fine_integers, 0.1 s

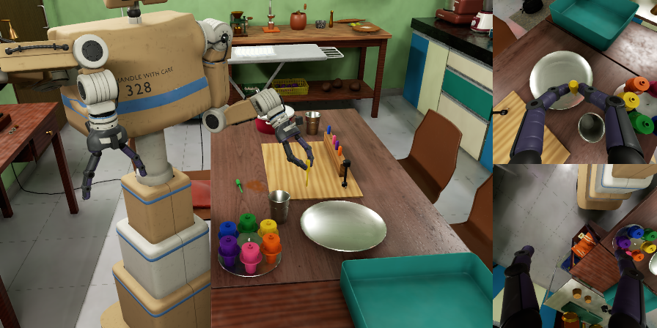R 309 -269 361, 0 0 -100, 0 100 0, 126, tips 0 -74 146, 0 74 147. L 418 306 231, 69 4 -72, 5 -100 0, 9, tips 0 11 146, 0 -14 146. Base. Camera 1178 -628 882, -65 59 -48, 68 74 -2
30906,-26900,36088,-13,-31394,-5,12610,0,-7439,14612,0,7364,14674,41756,30598,23128,-28936,-676,-11645,875,0,1138,14570,0,-1397,14612,0,0,0

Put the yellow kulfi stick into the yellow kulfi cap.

30911,-26911,36071,-13,-31391,13,12610,0,-7436,14613,0,7360,14675,42702,24928,22486,-29535,1712,-11908,0,0,78,14098,0,182,13954,0,0,0
